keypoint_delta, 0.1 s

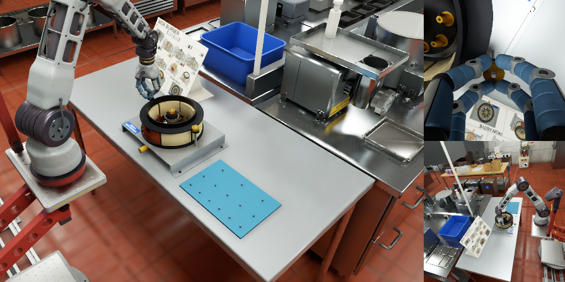R -235 866 1314, -1 100 0, -95 -1 31, 3, tips 18 -10 145, 18 9 146, -18 7 145, -18 -6 144. Base. Camera 1012, 2 65 76, 100 -3 0

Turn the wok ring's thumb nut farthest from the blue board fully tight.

R500499500496501501505501498t500517491i500473484m500476486r500520489 B500500500
